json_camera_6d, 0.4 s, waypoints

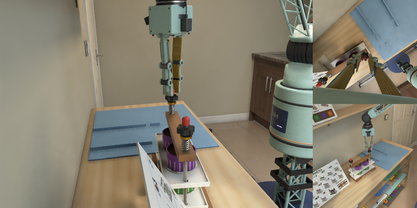R 49 -56 816, 3 95 32, 58 -27 76, 31. Camera 486, -3 -95 -32
{"arm": {"position": [0.049, -0.056, 0.816], "rotation": [-0.812, -0.167, 0.559, 0.583, -0.274, 0.765], "gripper": 0.031}}

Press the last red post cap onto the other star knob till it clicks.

{"arm": {"position": [0.049, -0.060, 0.814], "rotation": [-0.812, -0.166, 0.560, 0.583, -0.274, 0.765], "gripper": 0.030}}
